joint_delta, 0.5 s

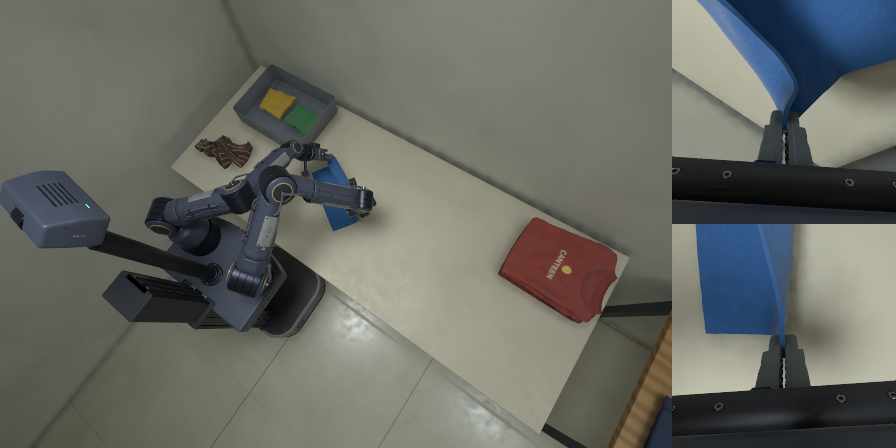R joints -16 57 -60 90 -123 -55 60, 519 -321 135, 13 22 -97, 86 -50 0, 3. L joints -54 90 -66 75 100 37 162, 653 -74 133, 54 -29 -79, -18 88 -44, 3. Torso joints 590. Base. Camera 180 -630 1341, 18 28 -94, 56 -82 -13

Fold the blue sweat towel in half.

R502502501497501500500501 L507491518497489486495501 B500500500
